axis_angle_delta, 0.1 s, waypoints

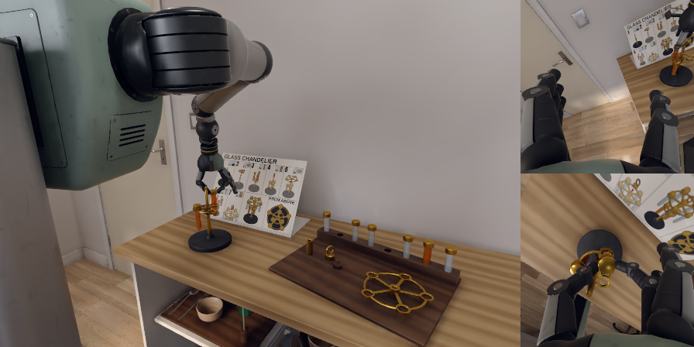R 620 22 994, 16 6 -98, 48 -88 3, 22, tips 0 -21 145, 23 78 145, 0 19 146, -23 78 145. L 424 412 1217, 89 -24 -38, -40 -81 -43, 126, tips 0 76 145, 23 -74 147, 0 -74 147, -23 -74 147. Base. Camera -352 -468 1345, 92 29 -26, 29 -96 -3

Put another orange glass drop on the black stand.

right position: 0.1 0.0 -1.2; rotation: 0.26 -0.94 -0.23 0.1; gripper: 0.7; thumb: 0.0 1.0 -0.3; index: 0.0 0.0 0.0; middle: 0.0 -1.4 -0.5; ring: 0.0 0.0 0.0
left position: 0.0 0.0 0.0; rotation: 0.25 -0.14 -0.96 0.2
base: 0.0 0.0 0.0
